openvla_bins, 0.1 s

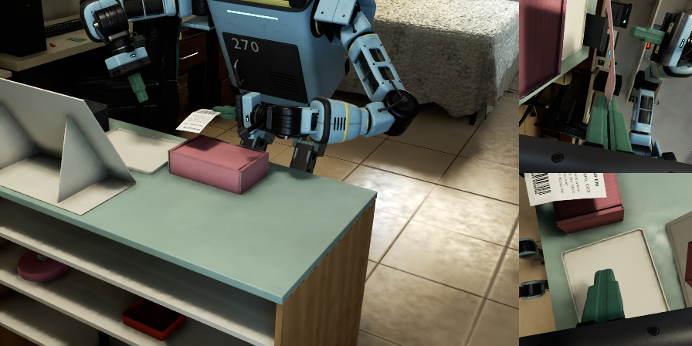R -307 -200 1641, 35 92 21, -50 37 -78, 0. L -107 -162 1638, -84 -16 52, -6 -92 -38, 0. Base. Camera 726, 3 -90 -44

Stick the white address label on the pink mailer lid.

143 138 121 128 128 128 0 141 139 120 128 129 128 0 128 128 128
